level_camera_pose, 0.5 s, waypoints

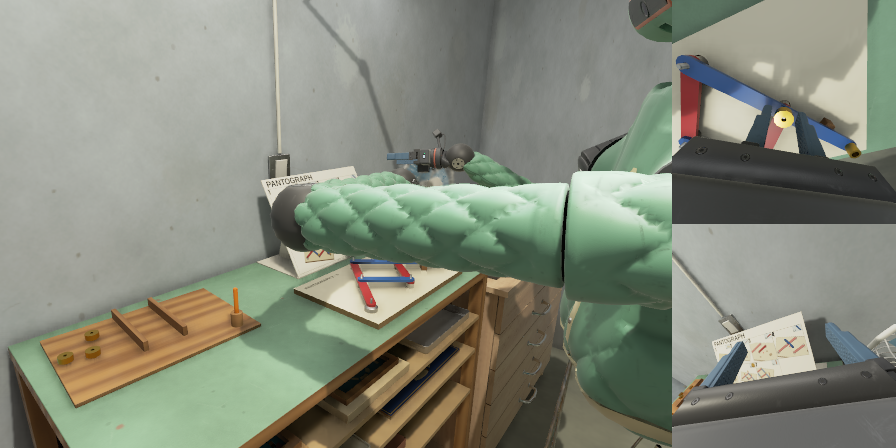R 202 163 1365, -92 7 40, 40 23 89, 110. L 180 408 1098, 1 100 0, 96 0 29, 34. Camera 1345, 0 28 96, 100 0 0
R550541591408507540540523589110 L545602525501600500596500529034

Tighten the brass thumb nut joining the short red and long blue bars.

R551541591408507539539523589110 L545602525500600499514501599034
